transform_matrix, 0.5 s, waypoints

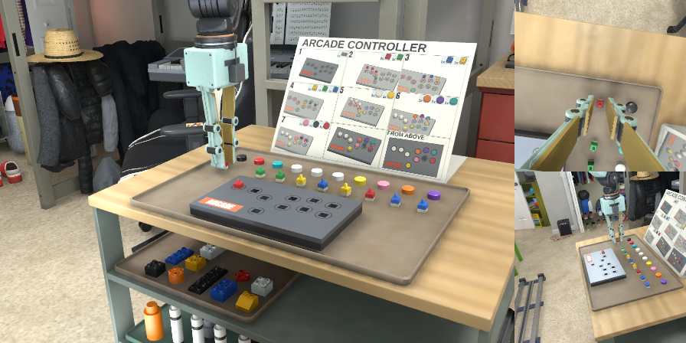R 889 388 39, 0 0 -100, 100 0 0, 27. Camera 35 -286 418, 77 53 -36, 55 -83 -4
matrix: 0.002 1.000 -0.003 0.889 1.000 -0.002 -0.001 0.388 -0.001 -0.003 -1.000 0.039; gripper: 0.027

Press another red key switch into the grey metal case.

matrix: 0.002 1.000 -0.001 0.889 1.000 -0.002 0.000 0.388 0.000 -0.001 -1.000 0.038; gripper: 0.000
